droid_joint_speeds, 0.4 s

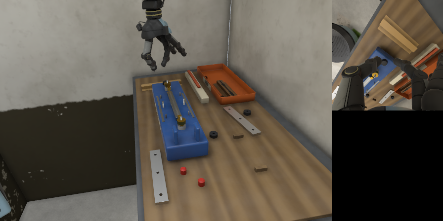R joints -15 44 1 82 -1 54 16, 797 209 145, 1 -1 -100, 100 2 1, 30, tips 0 -28 176, 30 124 157, 0 26 178, -30 124 157. Torso joints 498. Camera 197 -489 455, 57 65 -50, 72 -69 -7

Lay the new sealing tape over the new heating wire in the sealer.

[0.12, 0.16, 0.37, -0.25, -0.31, 0.11, -1.27, 0.80, 0.000, 0.000, 0.000, 0.000, 0.000, 0.000, 0.000, 0.000, 0.000, 0.000, 0.000, 0.000, 0.000]
